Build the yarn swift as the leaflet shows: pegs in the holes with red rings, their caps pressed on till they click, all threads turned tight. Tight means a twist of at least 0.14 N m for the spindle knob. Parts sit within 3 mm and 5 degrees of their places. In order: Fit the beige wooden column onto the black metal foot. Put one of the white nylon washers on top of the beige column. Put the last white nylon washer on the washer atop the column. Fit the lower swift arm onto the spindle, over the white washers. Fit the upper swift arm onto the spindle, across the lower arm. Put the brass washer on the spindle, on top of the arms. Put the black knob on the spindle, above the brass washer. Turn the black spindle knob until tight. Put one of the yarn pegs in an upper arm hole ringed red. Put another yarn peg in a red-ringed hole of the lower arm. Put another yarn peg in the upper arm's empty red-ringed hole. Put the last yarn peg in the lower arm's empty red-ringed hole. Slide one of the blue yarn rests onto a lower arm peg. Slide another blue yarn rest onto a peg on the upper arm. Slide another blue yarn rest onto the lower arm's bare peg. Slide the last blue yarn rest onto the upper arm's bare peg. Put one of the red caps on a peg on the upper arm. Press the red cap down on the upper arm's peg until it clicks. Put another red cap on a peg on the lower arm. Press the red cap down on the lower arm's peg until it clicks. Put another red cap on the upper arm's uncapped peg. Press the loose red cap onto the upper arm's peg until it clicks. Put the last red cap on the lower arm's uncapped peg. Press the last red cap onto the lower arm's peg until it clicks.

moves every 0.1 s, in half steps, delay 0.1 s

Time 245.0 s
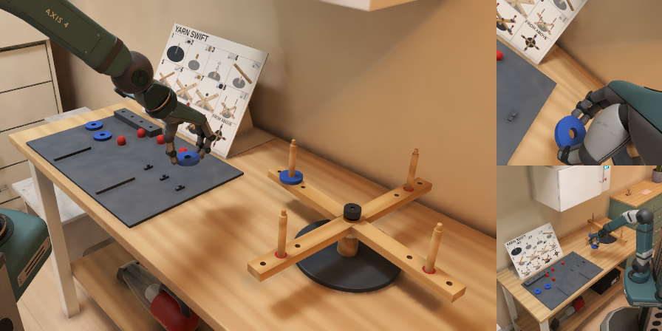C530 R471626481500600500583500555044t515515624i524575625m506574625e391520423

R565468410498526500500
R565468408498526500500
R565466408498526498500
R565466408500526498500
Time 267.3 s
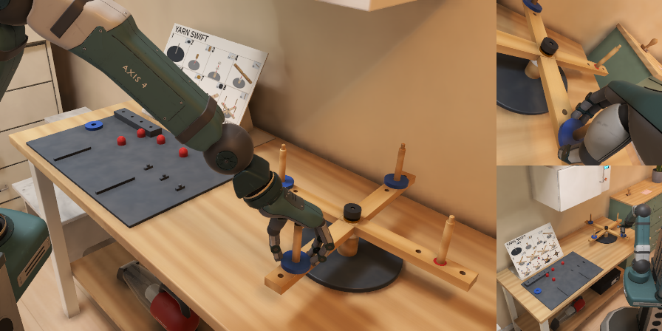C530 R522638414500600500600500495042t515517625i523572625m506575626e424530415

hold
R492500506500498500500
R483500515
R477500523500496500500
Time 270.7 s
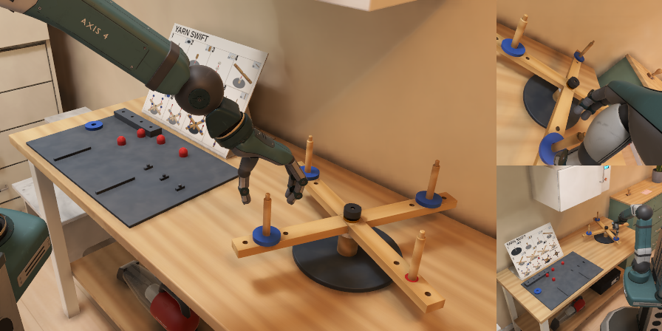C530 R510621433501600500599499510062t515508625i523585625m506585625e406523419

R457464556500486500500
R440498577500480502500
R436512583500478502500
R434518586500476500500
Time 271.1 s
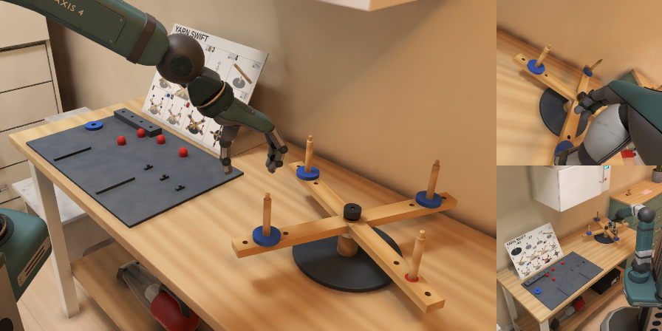C530 R500611446501600500598499521062t515508625i523585625m506585625e395521419

R435520588500476500500
R433520590502476502500
R435520588502476502500
R433520588500474500500
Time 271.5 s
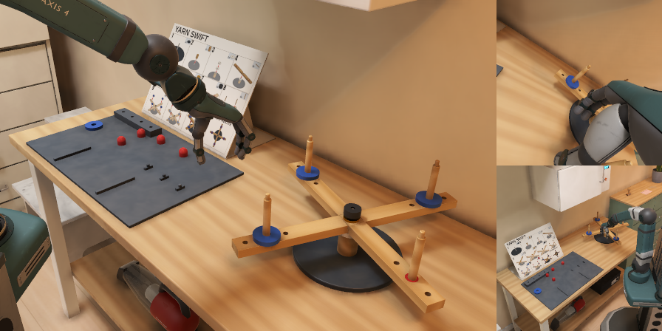C530 R486615463501600500592499538062t515508625i523585625m506585625e390520419

R431520590500472500500
R431520592502472502500
R431520592502474502500
R431520590502472502500
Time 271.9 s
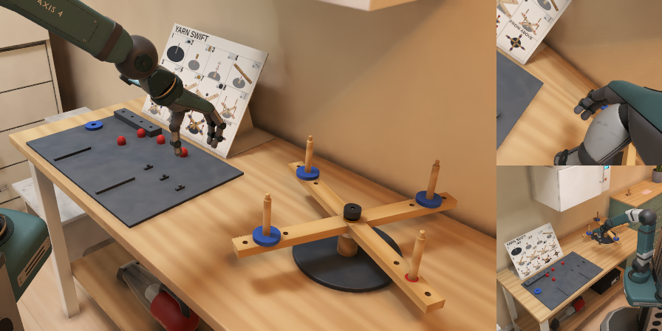C530 R472619481501600500583499556062t515508625i523585625m506585625e388520420

R431522588500472500500
R431522590502472500500
R429520590502474502500
R429520590500474502500
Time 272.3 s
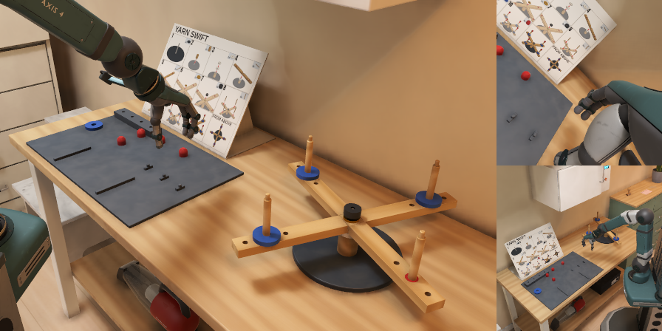C530 R459623498501600500569499572062t515508625i523585625m506585625e390520423

R429520590502474500500
R429520590502474500500
R427520588500476502500
R427520588500476502500
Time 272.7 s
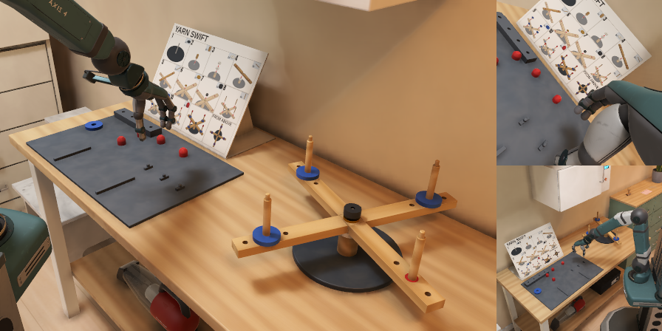C530 R445627516501600500554500584062t515508625i523585625m506585625e393521430

R429520588502476500500
R428520586502478500500
R428520586502480502500
R428520586502480502500
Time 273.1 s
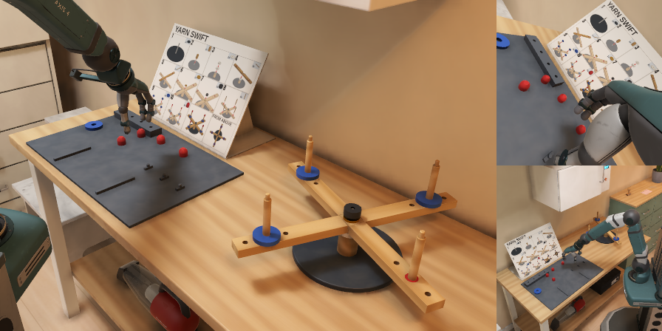C530 R431631534500600500539500592062t515508625i523585625m506585625e395524441

R428520586502480500500
R428520586502480500500
R428520586502482500500
R430522584502484502500
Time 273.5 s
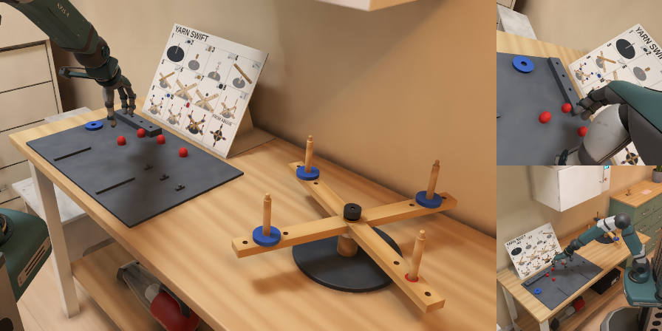C530 R416635552501600500525500597062t515508625i523585625m506585625e394529454

R430522584500484502500
R430520584500484500500
R430520584502486500500
R432520582502488502500
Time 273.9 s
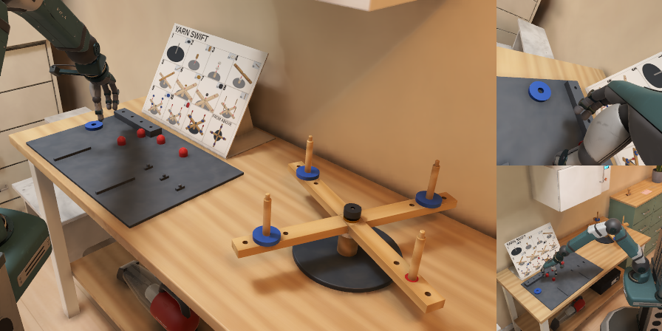C530 R404639568500600499515501599062t515508625i523585625m506585625e392536467

R434522580502488500500
R440524571502488500500
R451530559502492500500
R468524540502496500500
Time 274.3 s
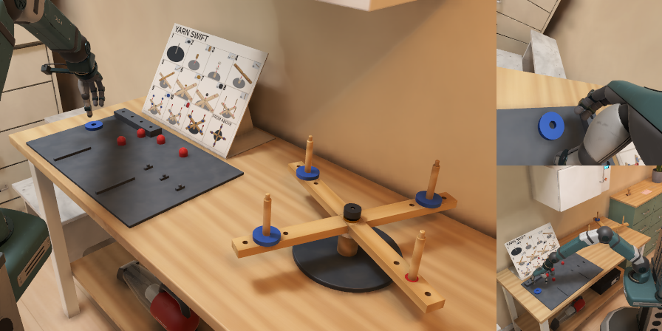C530 R389644586500600499505501600062t515508625i523585625m506585625e388547479

R485514517502498500500
R494504504
hold
R500500500
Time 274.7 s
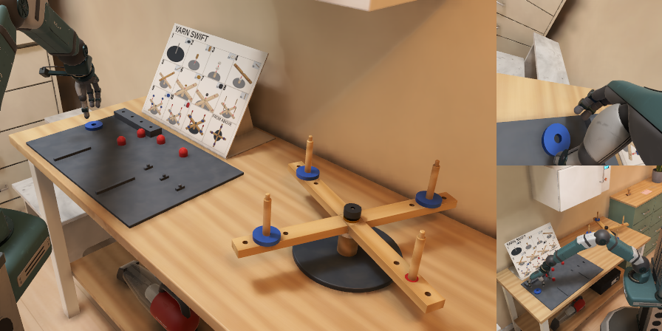C530 R386647589500600500503500600062t515508625i523585625m506585625e386551483

R500510500
R500528500
R500542502
R500544500
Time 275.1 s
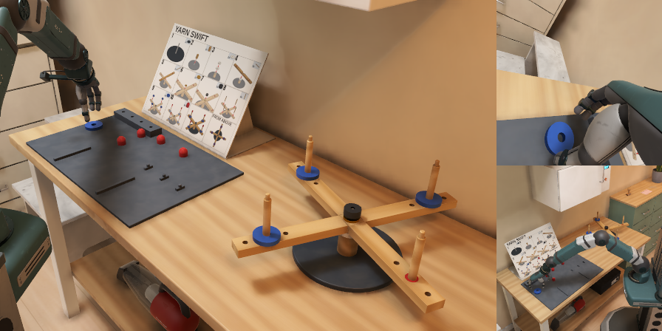C530 R386649590500600500504500600062t515508625i523585625m506585625e386552484

R500538500
R500530500
R500520500
hold
